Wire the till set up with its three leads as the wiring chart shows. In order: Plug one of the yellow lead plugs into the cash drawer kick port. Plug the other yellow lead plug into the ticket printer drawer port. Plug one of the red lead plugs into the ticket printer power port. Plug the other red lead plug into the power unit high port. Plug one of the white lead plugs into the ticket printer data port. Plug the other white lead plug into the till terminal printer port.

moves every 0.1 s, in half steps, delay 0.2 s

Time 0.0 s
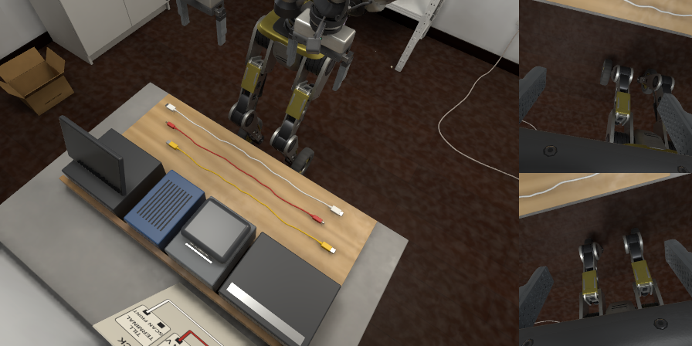C561 R466642432500600500420500559110e426598492 L531633389500600500419500559110e598585415

hold
B502500504
B507500515
B513500531
L502502498 B519501545
R502500498 B525501556
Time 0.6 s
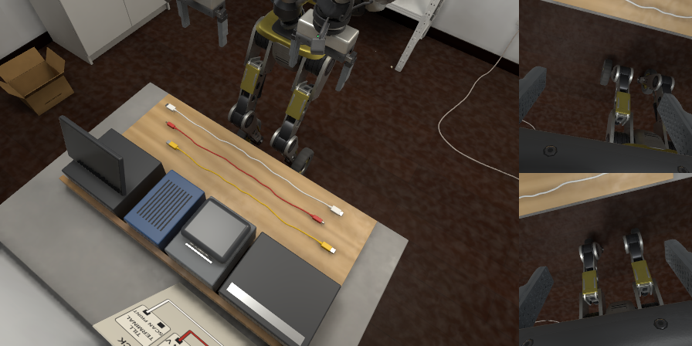C561 R468642425500600500416500554110e425598485 L537633386500600500416500554110e601585416

R502500498 B529502565
B530502570
R502502498 L502500500 B530502572
B530502569
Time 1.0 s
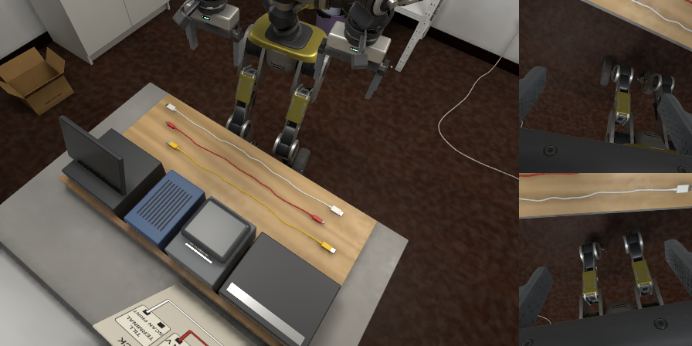C561 R478642406500600500408500539110e426598455 L552633379500600500408500539110e611585420

B528502564
B524501555
L500500500 B518501543
R499498504 B512501529
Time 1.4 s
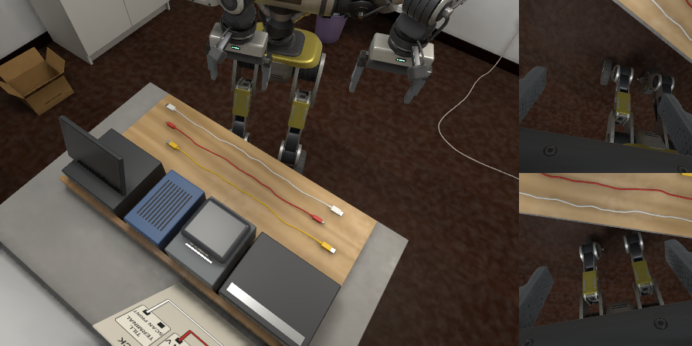C561 R493642387500600500402500520110e432598424 L571634375500600500402500520110e621585427

B506500514
L496500501
R496500501
hold
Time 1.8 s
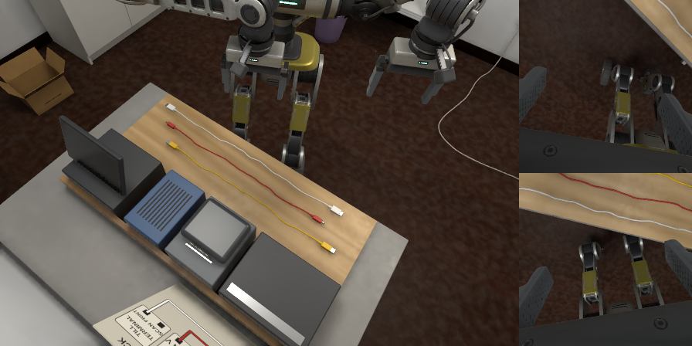C561 R498642382500600500401500515110e435598416 L576634375500600500401500515110e623585429

L502500500
hold
hold
hold
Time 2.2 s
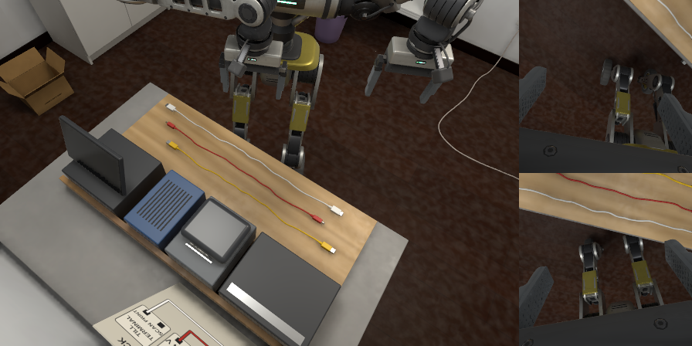C561 R497642383500600500401500515110e435599417 L576633375500600500401500515110e623585429

L502500500
L512502498498496498500
L530502497496490499500
L548504497495484497500
L564506496493480495500e527512528
L577512498491476495500e532518537
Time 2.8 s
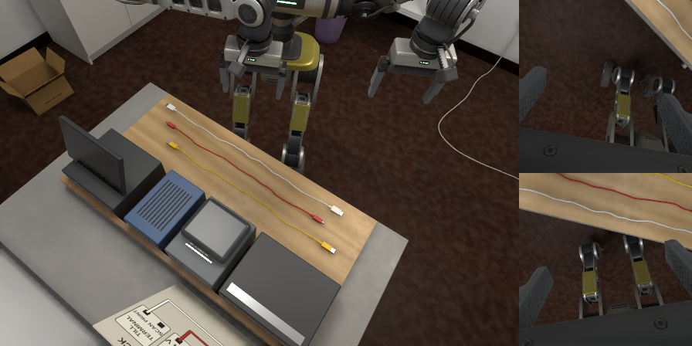C561 R497642383500600500401500515110e435599416 L580634374501600498400501510110e626586432

L587518502491472495500e539528540
L594526506491468495500e541538542
L594536507491468497500e543546542
L591548510493468497500e542556538
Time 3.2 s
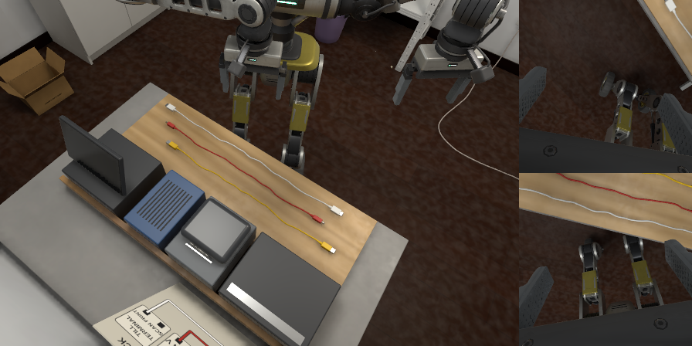C561 R498642383500600500401500515110e435599416 L600638375506599492401505487110e634592440

L581558514495468497500e539566532
L567570512496472499500e537576527
L550578506496476501500e531582517
L529582502496480501500e523582506
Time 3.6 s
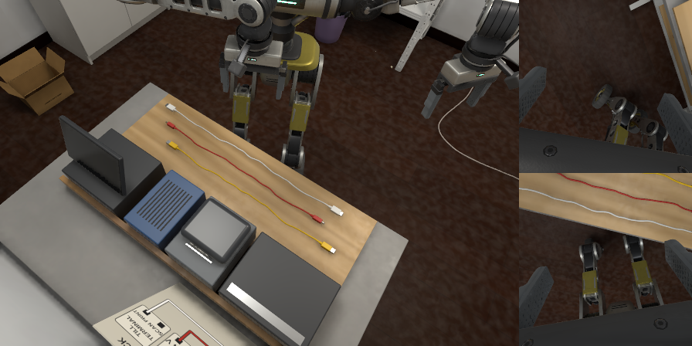C561 R498642383500600500401500515110e435599416 L616648377509599489406505467110e643607448

L507582495496486499500e515586492
L486578486494492499500e509584480
L466572477494496499500e500584472
L451562469491500497500e493576459
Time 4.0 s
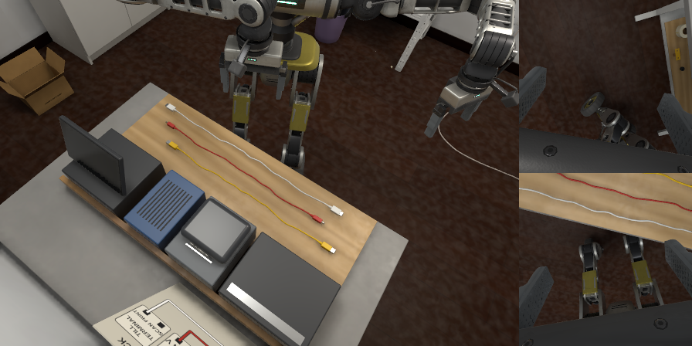C561 R498642383500600500401500515110e435599416 L621666376510599487411503455110e647626447

L438554467490504498500e484564452
L431538462487508496500e480554449
L428526465487510496500e478542449
L428514467485512494500e474530447
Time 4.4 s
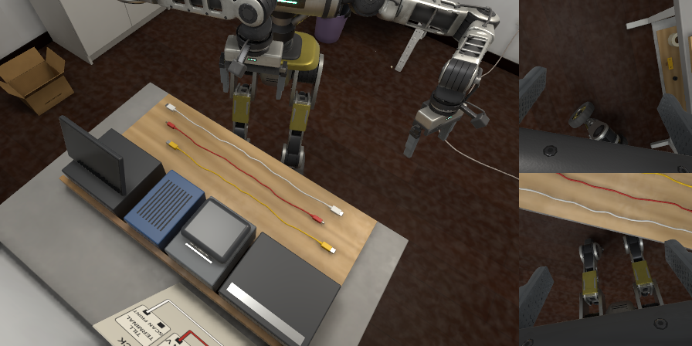C561 R497642383500600500401500515110e435599416 L607680368511597479410501456110e644640437

L433508470485512494500e477522455
L439502473487510496500e480514461
L448498478487510496500e481512467
L459496484490508498500e484508474
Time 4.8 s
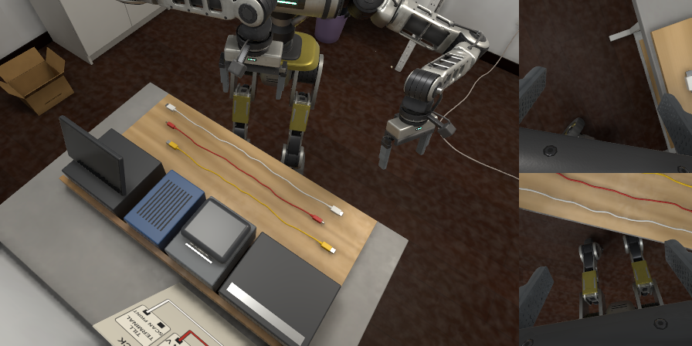C561 R497642383500600500401500515110e435598416 L593682362513594468407500464110e638646426

L472496490494506499500e489500481
L485498494496502499500
L493500497
hold
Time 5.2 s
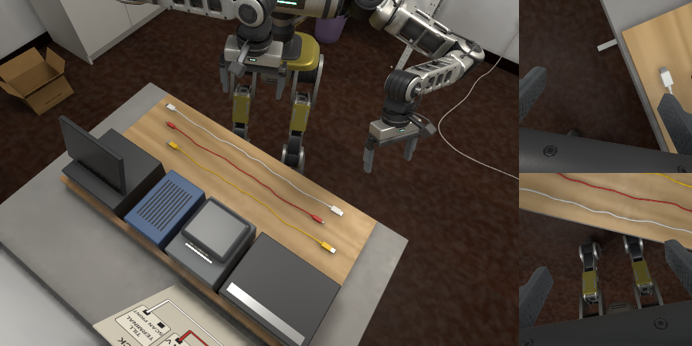C561 R497642383500600500401500515110e435599416 L586681359513591462405500468110e636647422

hold
hold
R492508501498508500460 L490506487500496500460
R482520501496518501460 L475514471498490500460
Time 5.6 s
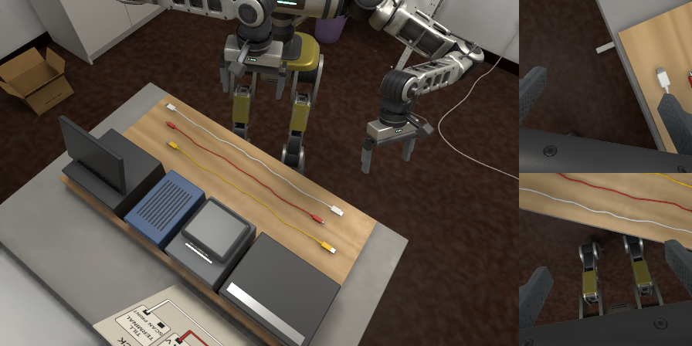C561 R497642383500600500401500516110e435599416 L586681359513591462406500467108e636647421

R468536501492532501460 L454524453498480498460
R458546503488544504461 L440534439495472497465
R452554503489550506500 L430540428495468497500
R450556504489554506500 L427542422493468497500
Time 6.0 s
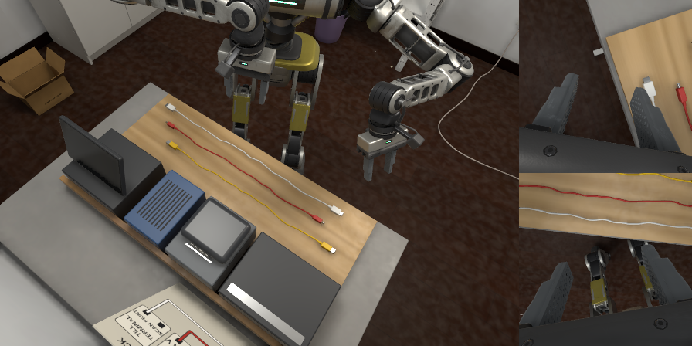C561 R491649383498600494407500537037e428600419 L577686350519591462411500455035e624653410

R448558504489556508500 L425544419493466497500
R446556504489554510500e476504514 L425544421495466497500
R448554506489552510500e482500513 L427542424495468497500
R450552506491552509500 L432538428493470497500
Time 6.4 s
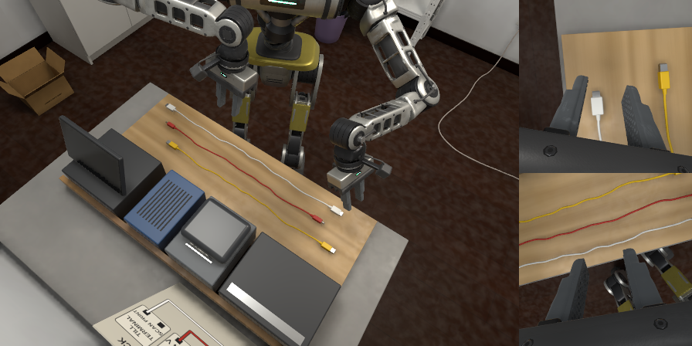C561 R480661384488599489429500571035e422602422 L561695333531589466425501434035e599659396

R449554508494552511500 L445540436495474497500
R447556508494554513500 L459544446495478497500
R447556508494554513500 L480540463496486499500
R447556510496554513500 L497530480
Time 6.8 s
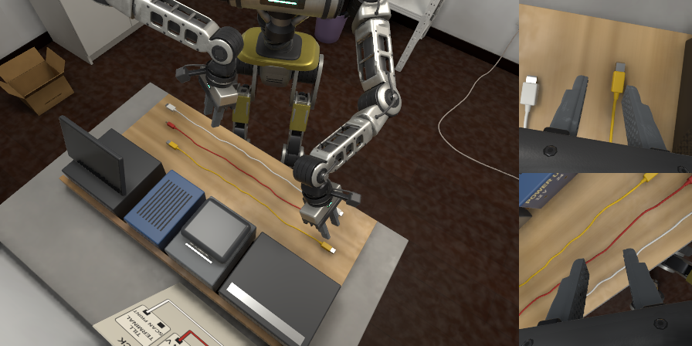C561 R467675386474596491467500594035e419605423 L548705318540587471441501419035e573657390

R447556512498554514500 L507518491
R447556510498554514500
R447556510500554514500
R447556512502556514500
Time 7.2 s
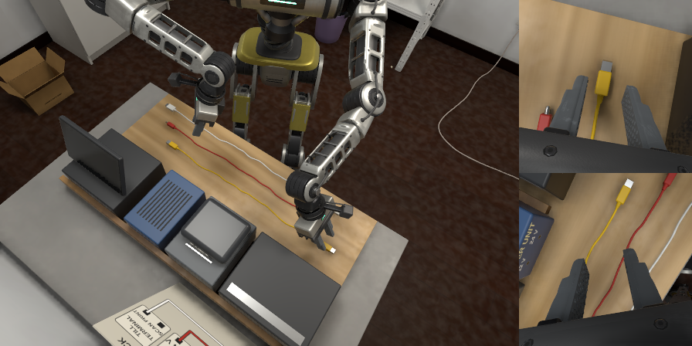C561 R456687388463593503507500600035e418610422 L548709316541587471442500419035e569657391

R450556514504554514500e502526490
R452554514504552514500
R457554513504546512500
R462554514505538507500
